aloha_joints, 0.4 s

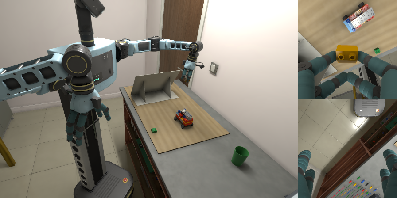R joints 154 79 -128 123 -67 105 133, 350 -321 1335, 0 0 -100, 0 100 0, 112, tips 19 -66 131, 19 66 131, -19 66 131, -19 -66 131. L joints 84 73 -77 86 -88 105 -61, 447 446 1223, -14 -4 -99, 27 -96 0, 25, tips 19 20 130, 19 -21 131, -19 -5 125, -19 5 125. Torso joints 919. Base. Camera 690 -602 1702, -37 76 -53, 89 46 4
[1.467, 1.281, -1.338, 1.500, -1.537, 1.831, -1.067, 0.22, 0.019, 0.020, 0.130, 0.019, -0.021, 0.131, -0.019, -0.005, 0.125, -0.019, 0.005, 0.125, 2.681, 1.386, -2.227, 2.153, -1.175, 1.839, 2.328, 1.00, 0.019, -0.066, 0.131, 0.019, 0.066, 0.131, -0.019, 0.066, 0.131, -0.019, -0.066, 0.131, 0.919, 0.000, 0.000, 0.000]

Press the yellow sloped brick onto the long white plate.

[1.266, 1.150, -1.437, 1.416, -1.670, 1.546, -1.553, 0.09, 0.019, -0.003, 0.120, 0.019, 0.018, 0.107, -0.019, 0.013, 0.113, -0.019, -0.013, 0.113, 2.682, 1.388, -2.226, 2.155, -1.174, 1.841, 2.329, 1.00, 0.019, -0.066, 0.131, 0.019, 0.066, 0.131, -0.019, 0.066, 0.131, -0.019, -0.066, 0.131, 0.919, 0.000, 0.000, 0.000]
